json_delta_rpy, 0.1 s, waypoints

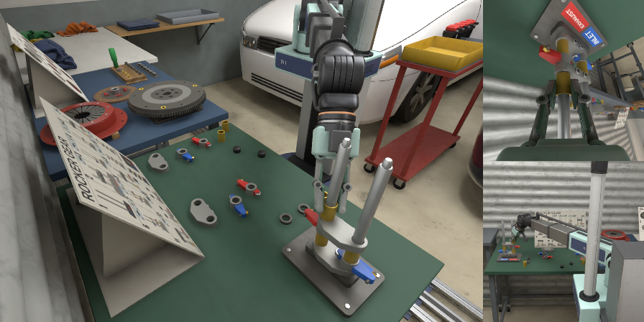R 700 586 910, 43 40 -81, -69 72 0, 24. Camera 1031 759 1264, -49 -63 -60, -78 62 -2

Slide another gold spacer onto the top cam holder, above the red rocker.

{"arm": {"position": {"x": 0.0, "y": 0.0, "z": 0.4}, "rotation": {"roll": 0.4, "pitch": 0.0, "yaw": 0.3}, "grip": 0.35}}
